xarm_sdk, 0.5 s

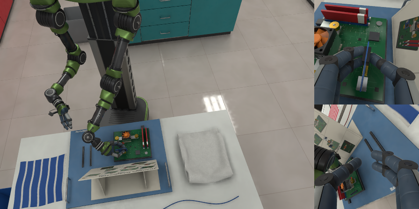R 521 -148 945, 68 40 -61, -21 -70 -69, 16, tips 0 -17 145, 12 16 147, -12 16 147. L 605 194 840, -27 74 -62, 95 30 -6, 5, tips 0 11 144, 12 -11 146, -12 -11 147. Base. Camera 1184 506 2247, -55 -7 -83, -9 100 -3
right.set_servo_cartesian([521.1, -147.8, 944.7, -131.8, -23.1, -40.6])
right.set_gripper_position(111)
right.move_thumb(0.0, -17.4, 145.1)
right.move_index(11.5, 16.2, 146.7)
right.move_middle(-11.5, 16.2, 146.8)
left.set_servo_cartesian([605.3, 193.8, 840.4, -174.1, -51.6, 102.6])
left.set_gripper_position(36)
left.move_thumb(0.0, 11.2, 144.3)
left.move_index(11.5, -11.0, 146.2)
left.move_middle(-11.5, -11.4, 146.9)
base.move(0.0, 0.0, 0.0)

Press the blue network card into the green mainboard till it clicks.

right.set_servo_cartesian([520.9, -147.8, 944.9, -131.7, -23.1, -40.6])
right.set_gripper_position(108)
right.move_thumb(0.0, -17.4, 145.0)
right.move_index(11.5, 16.0, 146.9)
right.move_middle(-11.5, 15.8, 145.9)
left.set_servo_cartesian([605.5, 194.5, 830.3, -174.8, -51.6, 103.2])
left.set_gripper_position(0)
left.move_thumb(0.0, -13.9, 130.3)
left.move_index(11.5, 12.9, 133.2)
left.move_middle(-11.5, 14.6, 133.0)
